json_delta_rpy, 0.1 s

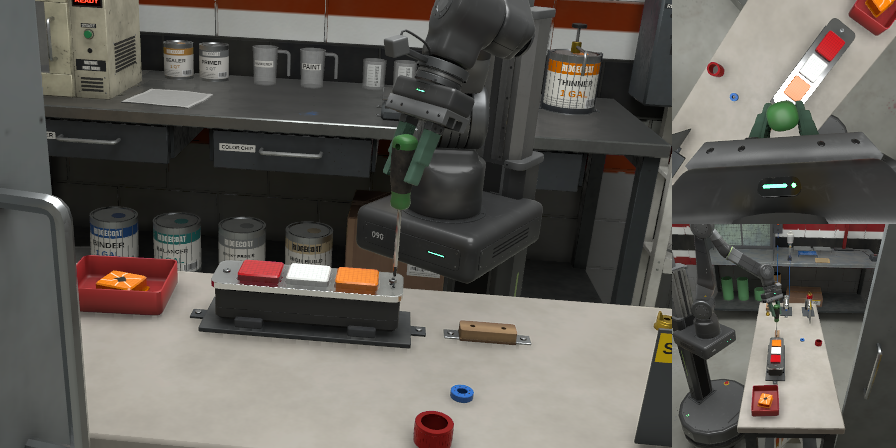R 460 156 241, 39 -10 -92, -26 -97 0, 33. Base. Camera 1318 695 546, -75 -56 -36, -62 79 5

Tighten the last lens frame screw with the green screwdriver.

{"arm": {"position": {"x": -0.1, "y": 0.2, "z": 0.1}, "rotation": {"roll": 0.1, "pitch": 0.0, "yaw": 8.8}, "grip": 0.21}}
